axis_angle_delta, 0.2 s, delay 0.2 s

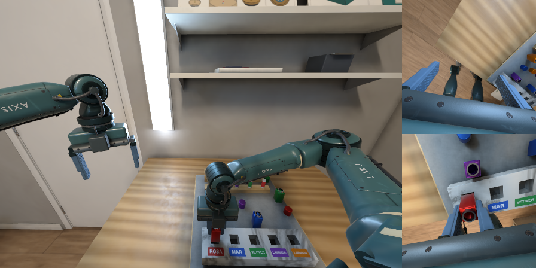R 338 -189 99, 0 -1 -100, -42 -91 0, 27. L 492 62 305, 0 0 -100, 0 -100 0, 110. Base. Camera 114 -38 541, 84 -37 -40, -41 -91 0

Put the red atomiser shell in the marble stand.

right position: -0.1 0.0 -1.8; rotation: -0.52 -0.85 -0.07 0.3; gripper: 2.2
left position: 0.0 0.0 0.0
base: 0.0 0.0 0.0
